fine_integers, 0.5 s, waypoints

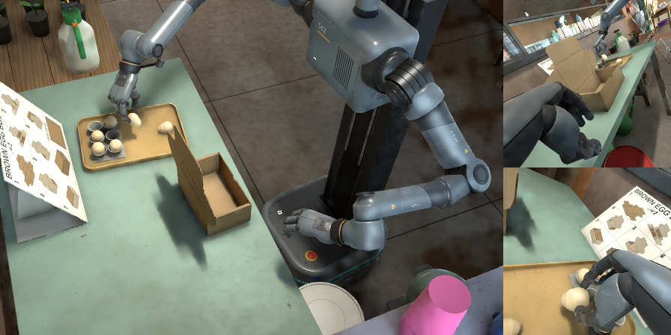R 647 -305 880, -2 10 -99, 85 53 4, 15, tips 17 25 123, 25 67 125, 6 45 64, -14 42 57. L 408 315 891, 6 -38 -92, -62 71 -33, 31, tips 17 -23 124, 26 -71 125, 6 -70 124, -15 -71 121. Base. Camera 962 914 2080, -35 -54 -76, -87 49 4
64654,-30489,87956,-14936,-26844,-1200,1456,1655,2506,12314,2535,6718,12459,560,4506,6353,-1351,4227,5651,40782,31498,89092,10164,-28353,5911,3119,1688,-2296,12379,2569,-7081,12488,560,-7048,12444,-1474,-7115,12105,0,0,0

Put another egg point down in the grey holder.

66557,-30720,90204,-17620,-29289,-94,0,1794,3491,12140,2435,5784,12210,560,4462,6400,-1336,4235,5646,40771,31521,89082,10170,-28358,5909,3077,1697,-2352,12305,2560,-7087,12486,560,-7053,12441,-1453,-7139,12124,-1,-1,2
